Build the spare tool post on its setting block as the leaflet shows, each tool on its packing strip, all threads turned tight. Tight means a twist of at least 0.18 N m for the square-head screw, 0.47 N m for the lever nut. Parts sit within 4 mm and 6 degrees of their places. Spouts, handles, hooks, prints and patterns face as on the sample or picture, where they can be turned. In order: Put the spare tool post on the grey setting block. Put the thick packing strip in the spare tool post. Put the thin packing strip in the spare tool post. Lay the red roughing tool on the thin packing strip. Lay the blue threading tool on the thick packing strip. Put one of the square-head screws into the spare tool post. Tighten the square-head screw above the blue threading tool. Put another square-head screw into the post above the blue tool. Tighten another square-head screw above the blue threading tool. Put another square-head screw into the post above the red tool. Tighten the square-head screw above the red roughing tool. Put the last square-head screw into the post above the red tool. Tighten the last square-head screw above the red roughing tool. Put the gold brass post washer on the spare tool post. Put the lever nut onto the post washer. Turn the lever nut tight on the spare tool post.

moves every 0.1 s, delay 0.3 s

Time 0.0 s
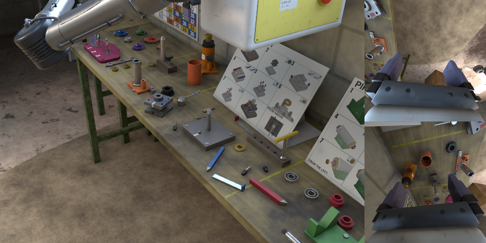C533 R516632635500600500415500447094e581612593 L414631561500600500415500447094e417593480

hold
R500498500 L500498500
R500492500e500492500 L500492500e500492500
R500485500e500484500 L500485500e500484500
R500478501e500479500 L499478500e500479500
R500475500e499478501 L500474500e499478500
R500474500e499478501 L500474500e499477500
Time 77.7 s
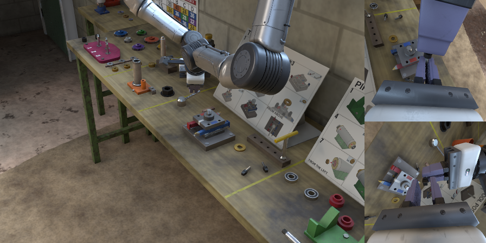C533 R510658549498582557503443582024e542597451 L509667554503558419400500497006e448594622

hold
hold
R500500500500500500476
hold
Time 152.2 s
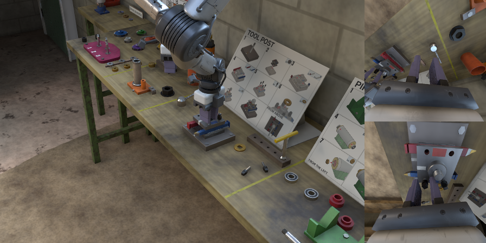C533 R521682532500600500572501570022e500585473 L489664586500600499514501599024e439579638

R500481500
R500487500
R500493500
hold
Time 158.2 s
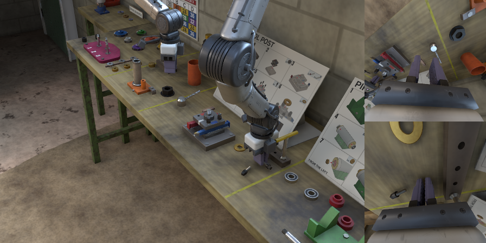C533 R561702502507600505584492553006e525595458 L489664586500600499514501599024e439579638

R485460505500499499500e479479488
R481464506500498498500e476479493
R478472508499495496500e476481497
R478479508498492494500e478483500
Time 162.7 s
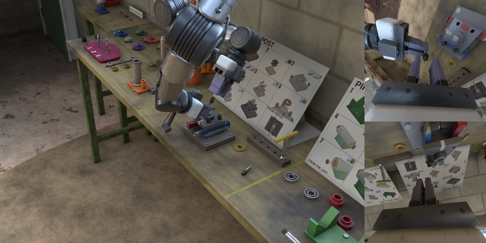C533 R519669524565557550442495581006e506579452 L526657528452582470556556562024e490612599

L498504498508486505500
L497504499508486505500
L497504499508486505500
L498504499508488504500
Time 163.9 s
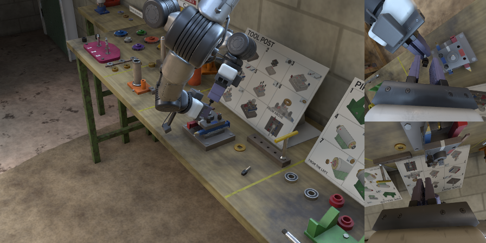C533 R519669524565557550442495581006e506579452 L523660527453583470514541590024e482611591

hold
hold
hold
hold
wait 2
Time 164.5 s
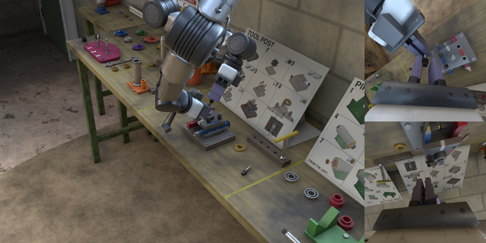C533 R519669524565557550442495581006e506579452 L523660527453583470514541590014e482611591

hold
hold
R500500500500500500518
hold
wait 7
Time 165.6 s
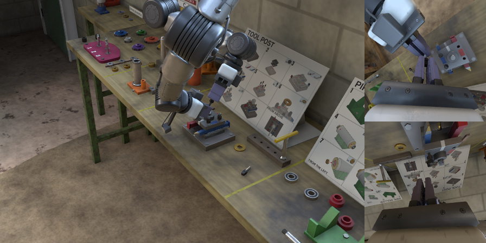C533 R519669524565557550442495581006e506579452 L523660527453583470514541590009e482611591

hold
R498500499
R494502496
R492504492499500501500e497498500
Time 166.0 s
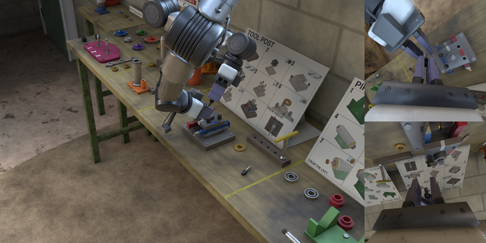C533 R519669524565557550442495581024e506579452 L523660527453583470514541590009e482611591

R491505488498499502500e497496498
R496504484496498504500 L500500501500499500500
R506503482493498506500 L500501503501498499500
R518502482490497509500 L500502506503496498500
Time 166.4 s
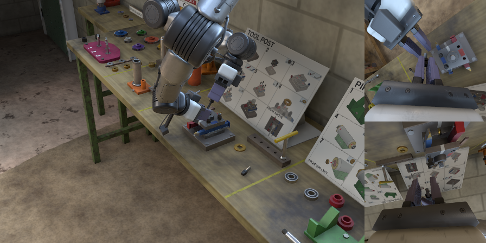C533 R517670522564558550442495581024e506579452 L524660527453583470514541590009e482611591

R526502483488496511500 L499503511506493496500
R525501486489496510500 L499503512506492496500
R518500491493497507500e481483505 L499502510504493496500
R512500494495498505500e481487510 L500502508503495497500
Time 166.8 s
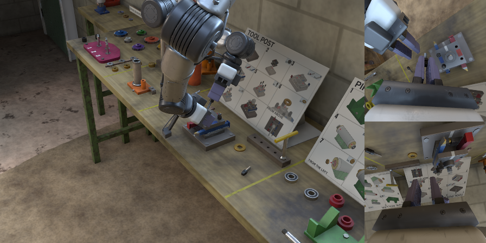C533 R521672514555571545439498579024e505574448 L523661529456585470510538592009e481611592

R510500494496499504500e481489514 L500502507503496498500
R510501493495499505500e480490518 L500502507504496498500
R510502493495499505500e480492522 L499502507504496498500
R515500495496498503500 L499502507504495497500
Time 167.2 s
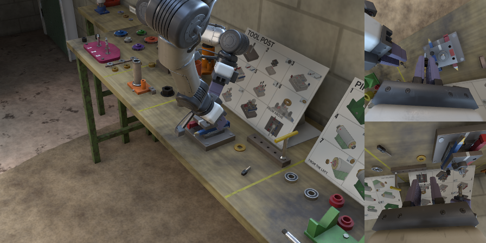C533 R528672510545580539435500576024e498567448 L523662533463589472503531595009e476610595

R518499493495498504500 L500503509504493496500
R518501488493497506500 L501504509505493496500
R517502487491497508500 L500505511506492496500
R522503486490497510500 L499507515507490495500
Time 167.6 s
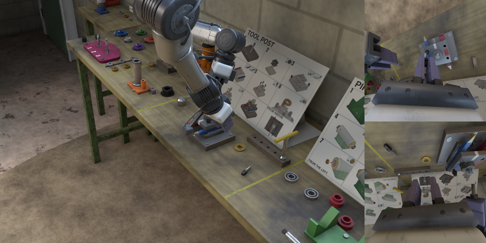C533 R534672508540585534434500575024e493564453 L523663536469592475498526597009e474609596

R527503484489496512500 L499509518508488493500
R527502483488495512500 L499511518509488493500
R523501485490496510500 L499512516510488493500
R516501490493498507500 L500514514510487493500
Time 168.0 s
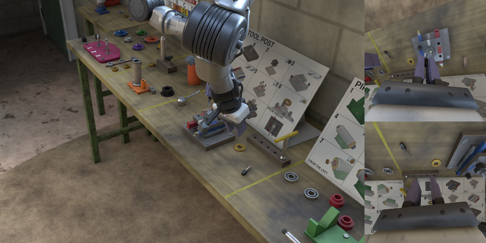C533 R544673500524594522430501571024e522573432 L523666543481596481484516597009e467607599

R510501494496499504500 L500515512509487493500
R504500498498499502500 L499514510508489494500
L499513507507491495500
L500510504505493496500
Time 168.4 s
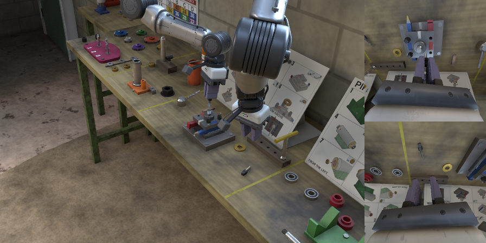C533 R551673496513598512427501568024e535576428 L523671548492599491469506595009e463606599

L501506501503495497500e500501499
Le501501501
R500500500
hold
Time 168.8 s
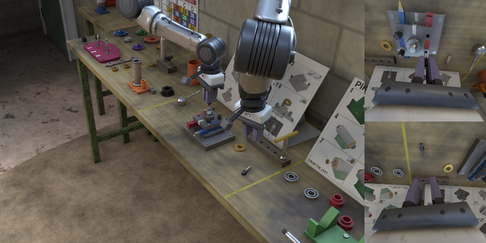C533 R552673495512599511426501567024e538576428 L523676551500600500456500590009e460605597

hold
L499502501
L499505501
L500507501
L501506501500496500500
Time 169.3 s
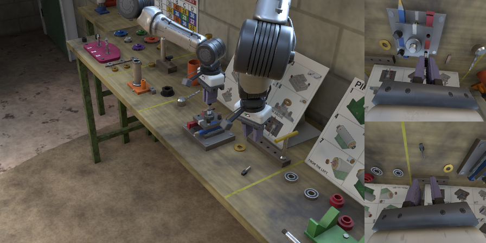C533 R552673495512599511426501567024e538576428 L523676551501600500456500590009e460605597

L500503500500478500500
L499501500500458500500
L499500500500447500500e483490462
L500500500500445500500
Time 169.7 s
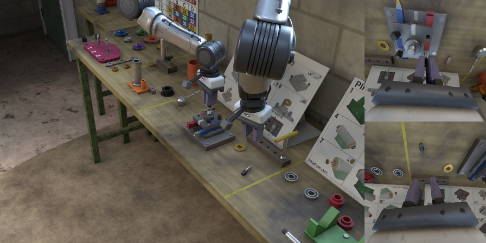C533 R552673496512599512426501567024e538576428 L523679551501600500451500587009e459605594

L500500500500445500500
L500500500500446500500e492486456
L500499500501446500500
L500499500500445500500e500484455
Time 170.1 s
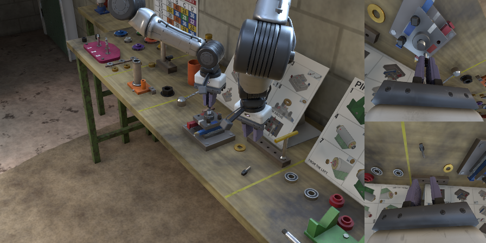C533 R552673496512599511426501567024e538576428 L523679551500600500407500538009e453601581

L499500499500445500500
L500500501500446500500e508481454
L500500500500446501500e510484464
L500499500500449501500e505493485
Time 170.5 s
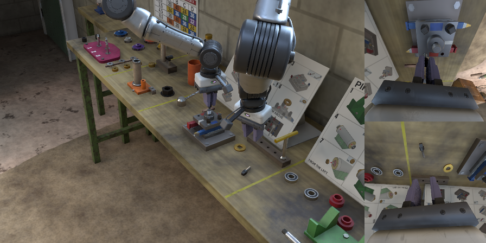C533 R552673495512599511426501567024e538576428 L523679551500600500414500449009e452593557

L500500500501468500500e500499499
L500500500
L500500500500499500500
hold
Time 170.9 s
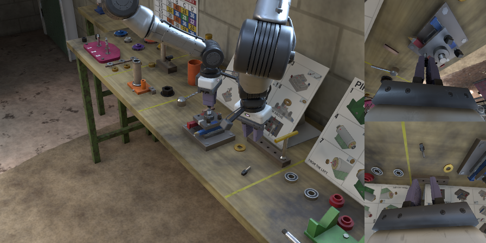C533 R552673495512599511426501567024e538576428 L523679551499600500466499406009e454589548

R500501500 L500500500500500500500
R500504500499500501500 L500503500
R500508500 L500506500
R500514500498499502500 L500507500
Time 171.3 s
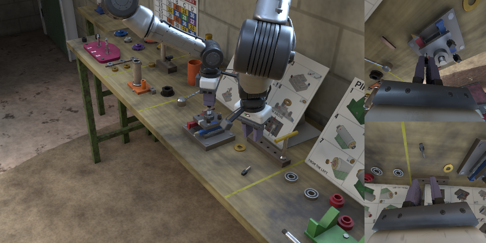C533 R552673495512599512426501567024e538576428 L523679551500600500476500403009e454589548

R499520499496499503500 L500507500500504500500
R500526499495499505500 L500505500500523500500e500505507
R499530499495498505500 L500502500500543500500e495511523
R500528499495498505500 L500501500500553500500
